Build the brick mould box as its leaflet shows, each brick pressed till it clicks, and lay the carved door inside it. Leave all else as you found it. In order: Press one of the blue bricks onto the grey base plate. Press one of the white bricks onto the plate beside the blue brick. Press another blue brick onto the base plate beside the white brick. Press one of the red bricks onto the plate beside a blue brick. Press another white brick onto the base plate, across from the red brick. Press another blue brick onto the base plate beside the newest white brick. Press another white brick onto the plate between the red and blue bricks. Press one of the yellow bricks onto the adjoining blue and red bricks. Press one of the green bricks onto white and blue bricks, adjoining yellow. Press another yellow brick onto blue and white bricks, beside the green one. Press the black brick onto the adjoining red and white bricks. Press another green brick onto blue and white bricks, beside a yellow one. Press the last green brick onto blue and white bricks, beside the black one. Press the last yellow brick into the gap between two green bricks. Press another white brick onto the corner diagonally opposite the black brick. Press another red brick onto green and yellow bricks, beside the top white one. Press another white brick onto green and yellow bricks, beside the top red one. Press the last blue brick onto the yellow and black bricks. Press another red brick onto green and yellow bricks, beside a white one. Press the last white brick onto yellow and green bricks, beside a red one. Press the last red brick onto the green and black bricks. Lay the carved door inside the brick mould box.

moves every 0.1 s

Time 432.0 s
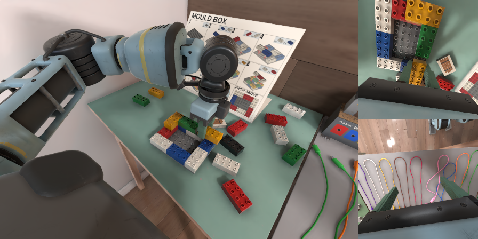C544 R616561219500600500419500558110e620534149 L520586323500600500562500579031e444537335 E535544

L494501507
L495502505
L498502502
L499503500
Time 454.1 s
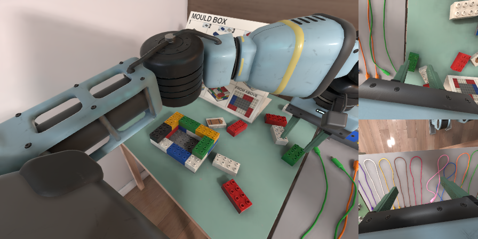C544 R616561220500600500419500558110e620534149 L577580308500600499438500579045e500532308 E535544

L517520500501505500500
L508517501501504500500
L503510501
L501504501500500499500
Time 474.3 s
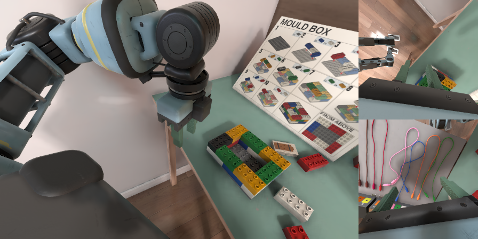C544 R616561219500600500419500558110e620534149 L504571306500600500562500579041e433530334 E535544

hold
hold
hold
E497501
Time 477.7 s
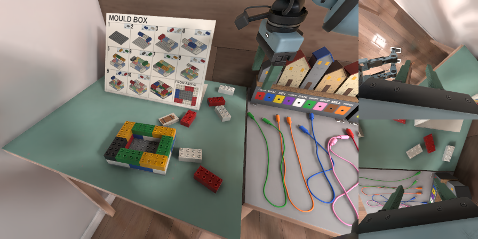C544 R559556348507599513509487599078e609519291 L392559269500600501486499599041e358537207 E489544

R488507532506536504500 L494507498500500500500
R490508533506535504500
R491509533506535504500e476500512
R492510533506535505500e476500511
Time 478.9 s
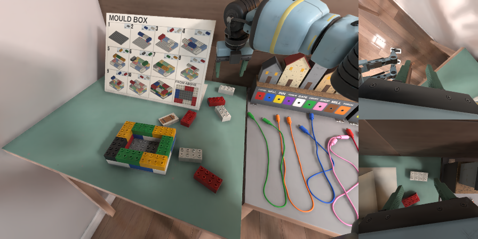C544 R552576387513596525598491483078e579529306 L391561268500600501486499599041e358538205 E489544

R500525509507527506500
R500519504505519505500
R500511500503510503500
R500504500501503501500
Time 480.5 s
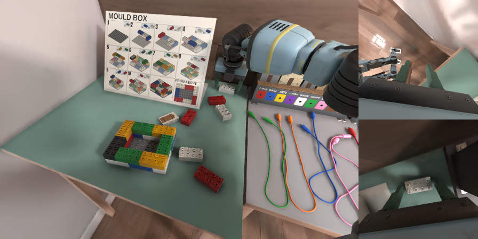C544 R554591389513595528591500459078e582536306 L391559268500600501486499599041e358537205 E489544

hold
hold
hold
R500500500500500500460
R500500500500500500460
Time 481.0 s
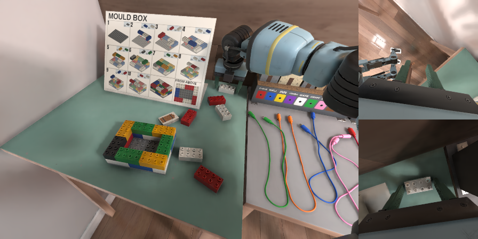C544 R554591389513595528591500459070e582536306 L391559268500600501486499599041e358537206 E489544

R500500500500500500460
R500500500500500500490
R500500500500500500490
R500500500500500500490
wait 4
R500486500
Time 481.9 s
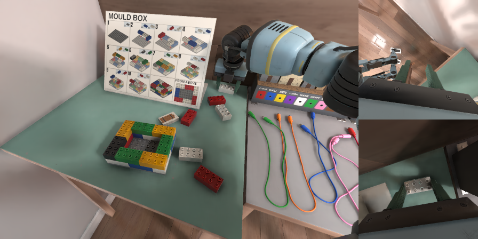C544 R554591389513595528591499459063e582536306 L391559268500600501486499599041e358537205 E489544

R500473499500499500500
R498468494499494500500 L500500500
R496472487497489500500
R492476475496482500500
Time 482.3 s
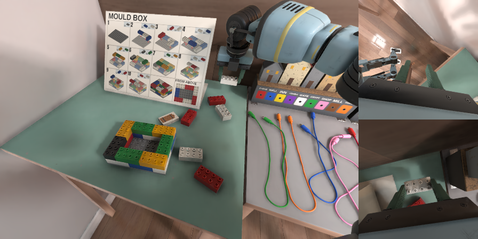C544 R553578385510596527596499471063e585531305 L391559268500600501486499599041e358537206 E489544

R487480463495477499500
R483486455495475500500
R480491451495474500500
R477496451496473501500
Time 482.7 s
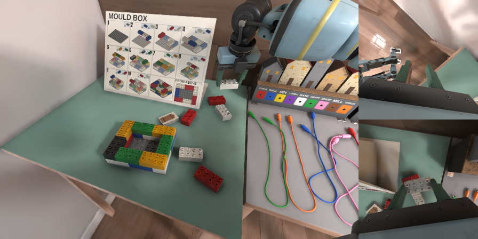C544 R545573366501597523600497508063e596527300 L391559268500600501486499599041e358537206 E489544

R473498452496473501500e515495492
R470500454497474501500
R468500455497474502500
R465500457498473502500
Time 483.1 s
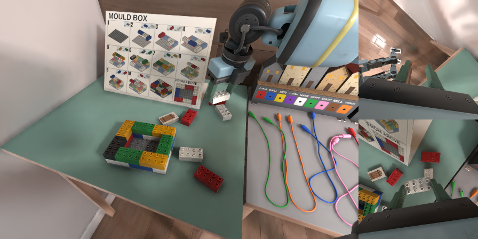C544 R532573346491598517589500546063e601526298 L391559268500600501486499599041e358537206 E489544

R462500458499473503500
R460500460500474503500
R459500463500474503500
R458501466500474503500e481500508
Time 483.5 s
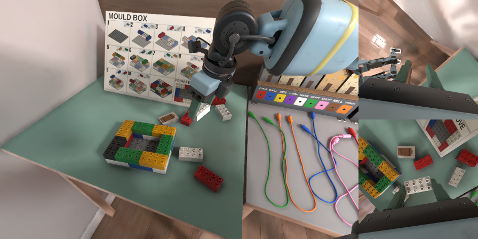C544 R514573330481597512564502577063e597527300 L391559268500600501486499599041e358537206 E489544

R458501469501474504500e479499508
R461503474502474505500
R467505479503475505500
R476508486503480504500
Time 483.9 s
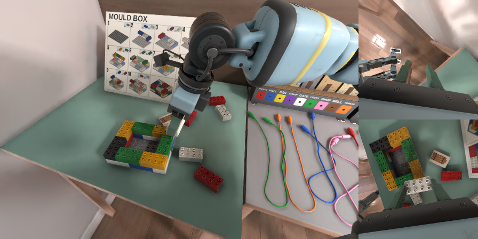C544 R498575320472596507531502595063e589528303 L391560268500600501486499599041e358537206 E489544

R485509492502486503500
R493506496501492502500
R498502499
hold
hold
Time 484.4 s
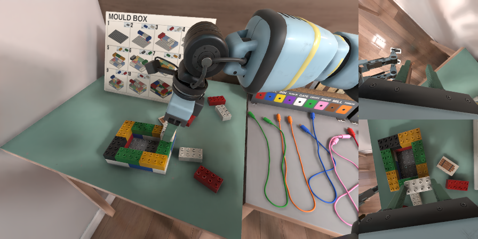C544 R495577318469595506521501598063e587531304 L391560268500600501486499599041e358537206 E489544

hold
R498502501
R496503502
R496503502
R497502501
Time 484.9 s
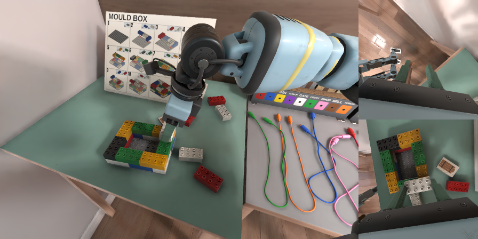C544 R494578319469595506521501598063e586531305 L391560268500600501486499599041e358537206 E489544

R498504500
R499505500
R500504500
hold
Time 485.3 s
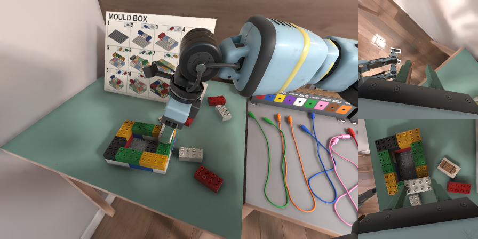C544 R494580319469595506521501598063e585532305 L391560268500600501486499599041e358537206 E489544

hold
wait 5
R500501500500501500500
R500503500
R500506500
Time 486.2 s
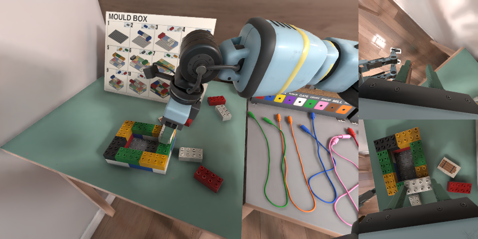C544 R494581319469595506522501598063e586532305 L391560268500600501486499599041e358537206 E489544

R499511500500500499500
R498516500499500498500
R498516500
hold
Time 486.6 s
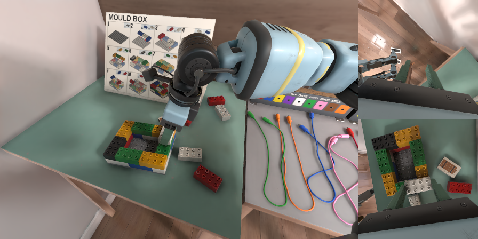C544 R493582319470595507522499598063e584533306 L391560268500600501486499599041e358538206 E489544

hold
R500508500498500500500
R500502500499500501500
R500501500
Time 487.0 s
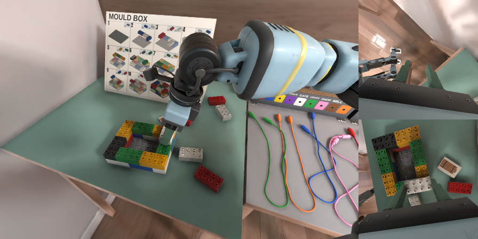C544 R494582319470595507522500598063e585533305 L391560268500600501486499599041e358537206 E489544

hold
R500501500
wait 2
R500501500499500501510
hold
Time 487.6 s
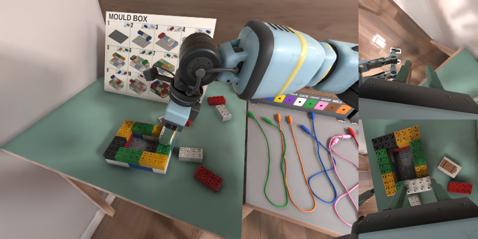C544 R494582319470595506522500598069e585533305 L391560268500600501486499599041e358537206 E489544

hold
R500499500500500500500
R500493500e499493499 Le500500499
R500483500e499487498
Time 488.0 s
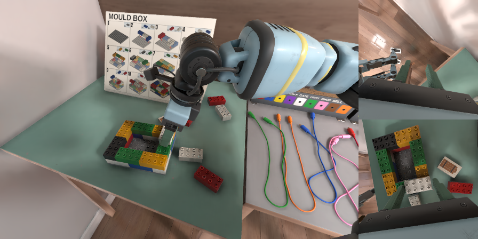C544 R494581319470595506522501598073e586532305 L391560268500600501486499599041e358537205 E489544

R500481500
R500489500
hold
hold
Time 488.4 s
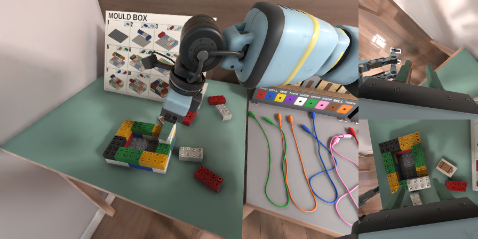C544 R494575319469595506522501598073e585529304 L391559268500600501486499599041e358537206 E489544

R505492506500498498472
R512483514500497497500
R521484525501495496500
R529491534501494494500
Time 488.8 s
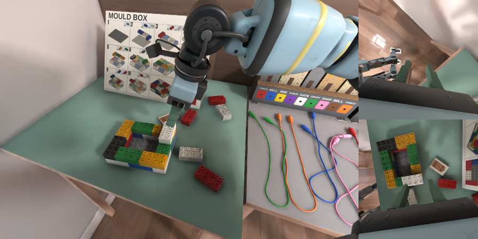C544 R499570325473596505517499599045e587527304 L391559268500600501486499599041e358537206 E489544

R533496539500493494500
R535499541500493494500
R536502541501493494500
R536504542501493494500
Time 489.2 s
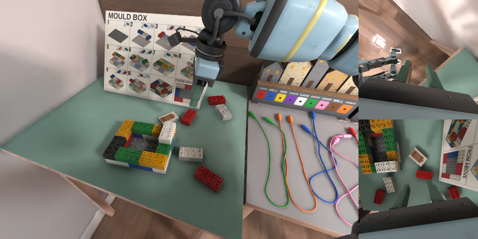C544 R514569342481598503507498600045e589528303 L391559268500600501486499599041e358537205 E489544

R535506542500493493500
R534509540500493493500
R533513539500493494500e491502503
R531518537500493494500
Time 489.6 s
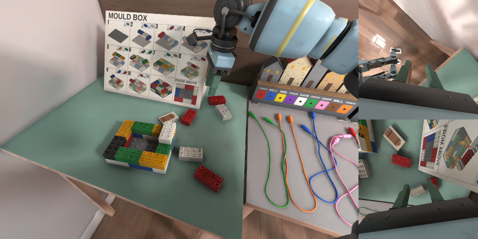C544 R530573359490600501496498600045e587530304 L391559268500600501486499599041e358537205 E489544

R525522529500493494500
R518526520500493494500
R510524512500494495500
R505519505500496496500
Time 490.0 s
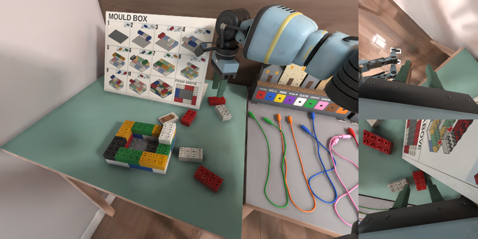C544 R538583369498600500486500599045e582534306 L391560268500600501486499599041e358537205 E489544

R502511502500498498500
hold
hold
hold
hold
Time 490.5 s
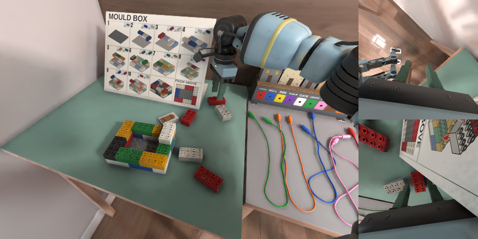C544 R539586369500600500484500599045e581535307 L391560268500600501486499599041e358537205 E489544

R500500500500500500495
hold
hold
hold
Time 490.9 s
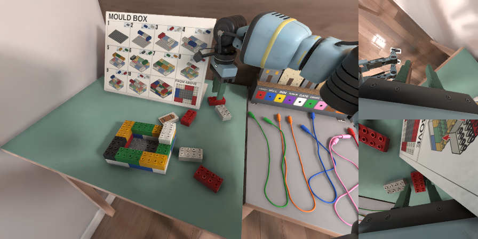C544 R539586370500600500484500599040e581535307 L391560268500600501486499599041e358537205 E489544

R501501500502500501500
R504502501506501501500
R507503503509502501500
R507504503509502502500
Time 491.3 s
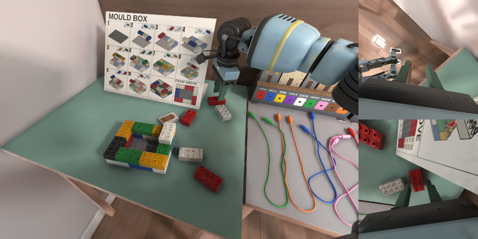C544 R541587370499600509486491599040e586535305 L391560268500600501486499599041e358537205 E489544

R504508502507501502500
R502512501
R500514500
R500512500
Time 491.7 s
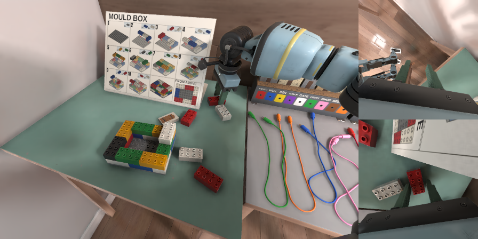C544 R541592370498599513486486598040e591538304 L391560268500600501486499599041e358537205 E489544

R500508500
hold
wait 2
R500500500500500500460
hold
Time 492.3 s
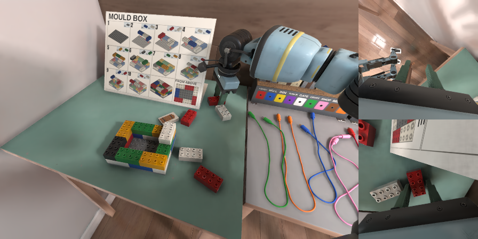C544 R541593370498599513486486598040e591539304 L391560268500600501486499599041e358537205 E489544

hold
hold
hold
hold
R500486500
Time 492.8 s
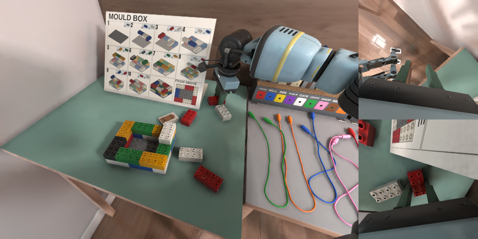C544 R541593370498599513486487598032e591539304 L391560268500600501486499599041e358537205 E489544

R500472499
R498469493500497500500
R495476485500492500500
R492484473500488499500
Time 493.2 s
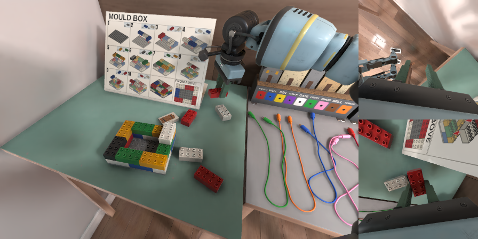C544 R540581366497599514479486597032e592534303 L391560268500600501486499599041e358537205 E489544

R489490462500485499500e517491492
R487495455499483500500
R486500452499482500500
R487506455500482500500
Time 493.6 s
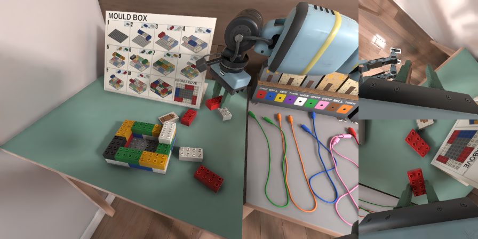C544 R534579346494599512455486588032e600531300 L391559268500600501486499599041e358537206 E489544

R488513460500483501500
R491518471499487501500
R495521483499490500500
R498522492
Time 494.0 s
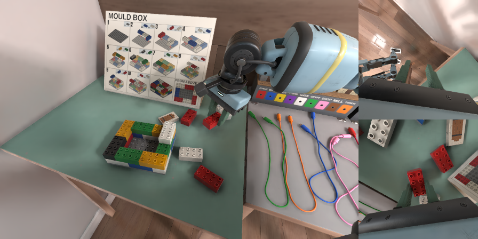C544 R530587335492599511440487579032e604535298 L391559268500600501486499599041e358537205 E489544

R499518498
R500513500
R500508500
Re500498500
